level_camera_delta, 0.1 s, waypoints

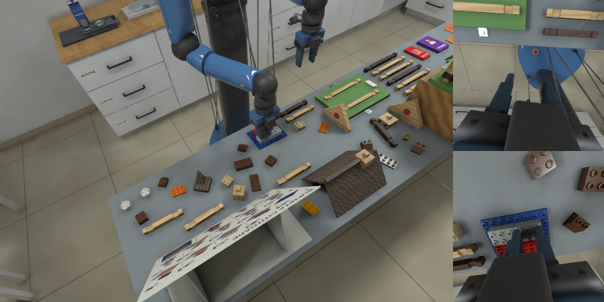R 66 708 597, 0 100 0, -89 0 -46, 26. L 252 599 866, 0 100 0, -92 0 -39, 50. Base. Camera 750, -9 80 59, 99 11 0

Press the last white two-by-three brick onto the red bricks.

R500516500500501500501 L501501498500500500500 B500500500
